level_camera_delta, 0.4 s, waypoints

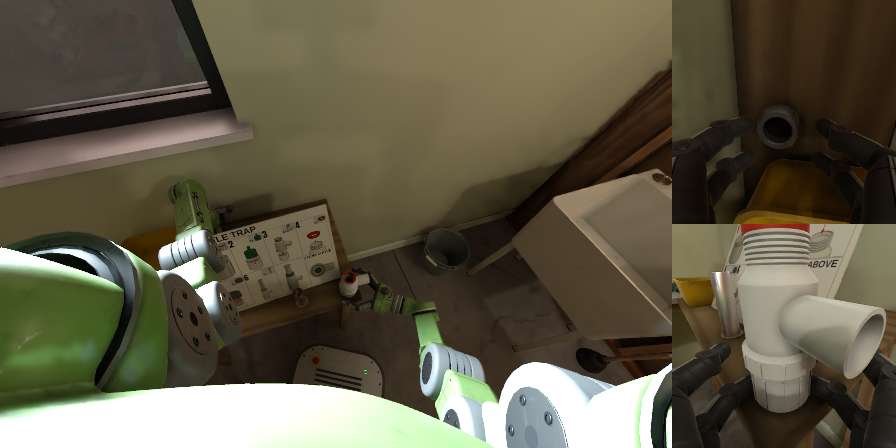R 49 845 262, -92 14 37, 37 -1 93, 98, tips 19 -56 146, 18 58 146, -18 29 144, -18 -35 147. L -451 820 482, -5 99 10, 30 11 -95, 56, tips 18 36 147, 18 -36 146, -18 -36 146, -18 36 146. Base. Camera 1674, 0 85 53, 100 0 0

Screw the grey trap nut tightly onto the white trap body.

R499500500500500500499t500499500i500500500m500455478r500551475 L496533504500500500501t500500500i500500500m500499500r500500500 B500500500
